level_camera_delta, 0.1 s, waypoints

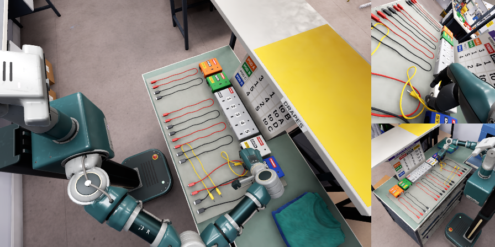R 216 804 144, 6 100 5, -22 -4 98, 10, tips 15 29 124, 15 65 126, 6 43 74, -10 40 66, -22 39 60. Base. Camera 1723, -5 92 38, 100 5 0

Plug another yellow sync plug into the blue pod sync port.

R496518498494501511500t500501500i499500500m500500499r500500500l500501500 B500500500
